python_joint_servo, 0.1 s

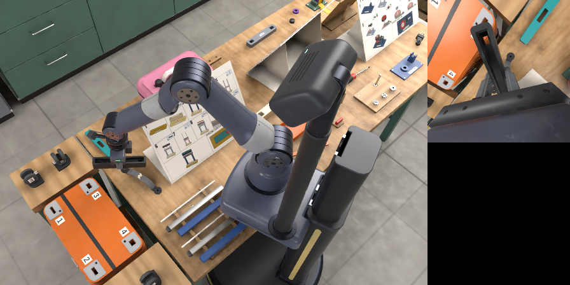R joints -23 46 82 0 43 -13, 541 204 962, 13 6 -99, 58 -81 3, 29. Torso joints 587. Base. Camera -105 671 2189, 27 -48 -84, -87 -49 0
arm.servo_j([-0.399, 0.811, 1.427, 0.005, 0.755, -0.228])
arm.gripper.move(0.029)
torso.move(0.587)
base.move(0.000, 0.000, 0.000)

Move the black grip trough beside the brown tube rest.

arm.servo_j([-0.472, 0.691, 1.619, 0.004, 0.657, -0.374])
arm.gripper.move(0.000)
base.move(0.000, 0.000, 0.001)
